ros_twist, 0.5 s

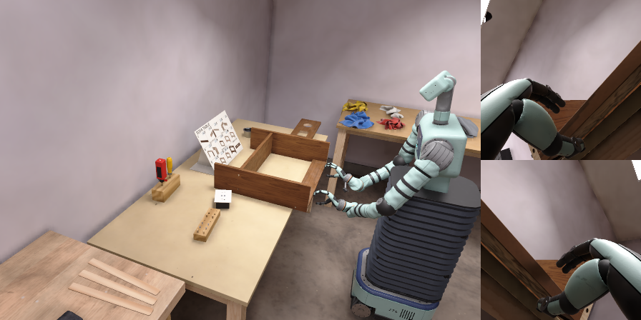R 525 -196 738, 92 -22 -32, 31 -7 95, 50, tips 13 8 105, 17 71 106, 4 71 105. L 533 141 738, 93 17 -32, -32 -6 -95, 50, tips 13 -8 104, 18 -71 105, 4 -71 105. Base. Camera 407 1737 1787, 30 -83 -47, -93 -36 4

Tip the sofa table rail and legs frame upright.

right_twist: {linear: {x: 0.006, y: 0.000, z: -0.003}, angular: {x: 0.00, y: 0.00, z: 0.00}}
right_gripper: {position: 0.050}
right_thumb: {thumb_x: 0.000, thumb_y: 0.000, thumb_z: 0.000}
right_index: {index_x: 0.000, index_y: 0.000, index_z: 0.000}
right_middle: {middle_x: 0.000, middle_y: 0.000, middle_z: 0.000}
left_twist: {linear: {x: 0.006, y: 0.000, z: -0.005}, angular: {x: 0.00, y: 0.00, z: 0.00}}
left_gripper: {position: 0.050}
left_thumb: {thumb_x: 0.000, thumb_y: 0.000, thumb_z: 0.000}
left_index: {index_x: 0.000, index_y: 0.000, index_z: 0.000}
left_middle: {middle_x: 0.000, middle_y: 0.000, middle_z: 0.000}
cmd_vel: {linear: {x: 0.000, y: 0.000}, angular: {z: 0.000}}
